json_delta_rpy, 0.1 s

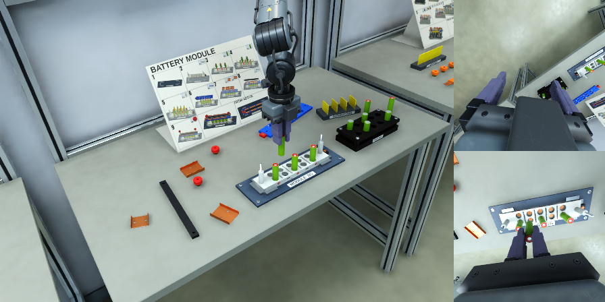R 362 -487 146, 1 1 -100, -78 62 0, 17. L 319 -39 348, 0 0 -100, 0 -100 0, 94. Base. Camera 1215 -317 747, -75 -30 -59, -31 95 -8

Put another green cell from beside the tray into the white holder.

{"right": {"position": {"x": 6.6, "y": -7.5, "z": -6.7}, "grip": 0.00}}
